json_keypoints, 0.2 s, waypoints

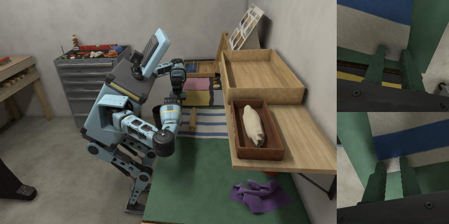R 356 -132 14, -1 0 -100, 100 -2 -1, 21. L 360 177 13, 1 1 -100, -100 5 -1, 22. Base. Camera 541 -1221 833, -16 84 -52, 99 13 -8
{"right": {"points": [356.9, -131.3, 133.6, 335.7, -131.2, 13.7, 376.5, -132.3, 13.5]}, "left": {"points": [359.5, 176.2, 133.4, 339.6, 178.5, 13.3, 381.2, 176.5, 13.6]}, "base": [0.0, 0.0, 0.000]}

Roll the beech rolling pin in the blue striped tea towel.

{"right": {"points": [357.3, -131.2, 132.3, 336.0, -131.1, 12.4, 376.8, -132.1, 12.1]}, "left": {"points": [359.4, 175.8, 129.3, 339.3, 177.9, 9.2, 381.0, 175.9, 9.4]}, "base": [0.1, -0.2, 0.000]}
